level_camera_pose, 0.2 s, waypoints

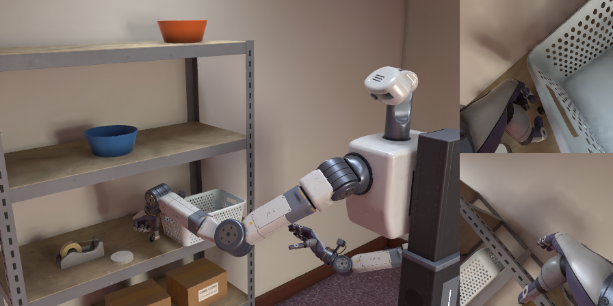R 227 807 1634, -99 -11 9, 12 -34 93, 96, tips 15 -12 123, 21 106 124, 4 106 125, -13 107 122, -28 104 102. L -300 743 1517, -1 100 1, 62 1 -78, 17, tips 17 -24 106, 17 -70 108, 6 -43 74, -10 -40 66, -22 -39 60. Base. Camera 1562, 0 27 96, 100 2 0
R557702658401489509512466593096t500500500i500500500m500500500r500500500l500500500 L425686629499600501562501422017t500500500i500500500m500500500r500500500l500500500 B500500500

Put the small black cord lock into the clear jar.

R557702658401489508511466593096 L425689629498600501562502421017i500501500l500500499
